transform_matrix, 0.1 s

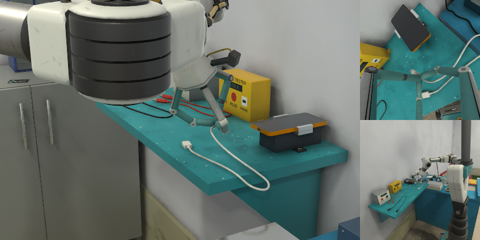R 559 -121 34, 44 23 -87, -76 -42 -49, 0, tips 0 -3 165, 8 2 167, -8 2 167. Camera 190 -1012 375, 29 91 -31, 95 -31 -1
matrix: 0.481 -0.760 0.436 0.559 -0.877 -0.423 0.230 -0.121 0.010 -0.493 -0.870 0.034; gripper: 0.000; thumb: 0.000 -0.003 0.165; index: 0.008 0.002 0.167; middle: -0.008 0.002 0.167

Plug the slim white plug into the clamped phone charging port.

matrix: 0.296 -0.824 0.483 0.565 -0.955 -0.265 0.134 -0.147 0.018 -0.501 -0.865 0.035; thumb: 0.000 0.000 0.162; index: -0.002 -0.001 0.162; middle: 0.001 -0.001 0.162
